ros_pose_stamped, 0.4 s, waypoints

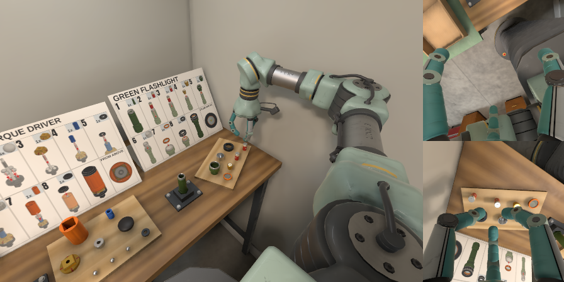R 426 -557 135, -1 1 -100, 8 100 1, 31, tips 0 -24 147, 20 12 147, -20 11 146. L 247 191 366, 0 0 -100, 0 -100 0, 142, tips 0 82 147, 71 -41 147, -71 -41 147. Base. Head -44 39. Camera 86 -62 580, 56 -54 -63, -70 -72 0
right_pose: {position: {x: 0.4264, y: -0.5571, z: 0.1353}, orientation: {x: -0.038, y: -0.999, z: -0.004, w: 0.003}}
right_gripper: {position: 0.0309}
right_thumb: {thumb_x: 0.0000, thumb_y: -0.0237, thumb_z: 0.1469}
right_index: {index_x: 0.0201, index_y: 0.0119, index_z: 0.1466}
right_middle: {middle_x: -0.0204, middle_y: 0.0111, middle_z: 0.1462}
left_pose: {position: {x: 0.2475, y: 0.1908, z: 0.3661}, orientation: {x: 1.000, y: 0.001, z: -0.001, w: 0.001}}
left_gripper: {position: 0.1421}
left_thumb: {thumb_x: 0.0000, thumb_y: 0.0820, thumb_z: 0.1466}
left_index: {index_x: 0.0711, index_y: -0.0410, index_z: 0.1465}
left_middle: {middle_x: -0.0711, middle_y: -0.0410, middle_z: 0.1465}
base: {forward: 0.0000, left: 0.0000, turn_left: 0.000}
head: {pan: -0.770, tilt: 0.679}

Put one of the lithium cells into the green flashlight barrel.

right_pose: {position: {x: 0.4480, y: -0.6091, z: 0.0723}, orientation: {x: -0.204, y: -0.979, z: -0.002, w: 0.000}}
right_gripper: {position: 0.0307}
right_thumb: {thumb_x: 0.0000, thumb_y: -0.0238, thumb_z: 0.1469}
right_index: {index_x: 0.0207, index_y: 0.0112, index_z: 0.1463}
right_middle: {middle_x: -0.0207, middle_y: 0.0113, middle_z: 0.1463}
left_pose: {position: {x: 0.2476, y: 0.1911, z: 0.3660}, orientation: {x: 1.000, y: 0.001, z: -0.001, w: 0.002}}
base: {forward: 0.0000, left: 0.0001, turn_left: 0.001}
